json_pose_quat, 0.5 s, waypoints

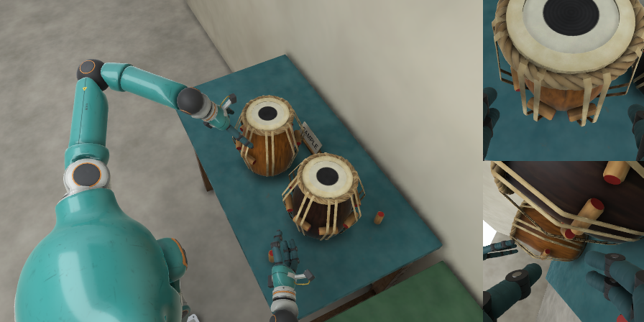R 461 -59 903, 54 84 -11, 33 -33 -89, 43, tips 0 -31 145, 12 29 146, -12 30 147. L 516 297 1009, 55 -1 -83, -3 -100 0, 126, tips 0 75 146, 12 -74 147, -12 -74 147. Base. Camera 204 -412 1919, 23 53 -81, 87 -49 -7
{"right": {"position": [0.461, -0.059, 0.903], "rotation": [0.580, -0.743, 0.038, -0.333], "gripper": 0.043, "thumb": [0.000, -0.031, 0.145], "index": [0.012, 0.029, 0.146], "middle": [-0.012, 0.030, 0.147]}, "left": {"position": [0.516, 0.297, 1.009], "rotation": [0.003, 0.957, -0.015, 0.289], "gripper": 0.126, "thumb": [0.000, 0.075, 0.146], "index": [0.012, -0.074, 0.147], "middle": [-0.012, -0.074, 0.147]}, "base": [0.000, 0.000, 0.000]}

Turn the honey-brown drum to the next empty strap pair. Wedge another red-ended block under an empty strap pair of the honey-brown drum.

{"right": {"position": [0.541, -0.168, 0.881], "rotation": [0.482, -0.758, -0.087, -0.431], "thumb": [0.000, -0.031, 0.146], "index": [0.012, 0.028, 0.147]}, "left": {"position": [0.538, 0.296, 0.973], "rotation": [0.004, 0.957, -0.015, 0.288], "thumb": [0.000, 0.075, 0.145], "index": [0.012, -0.075, 0.147], "middle": [-0.012, -0.074, 0.146]}}
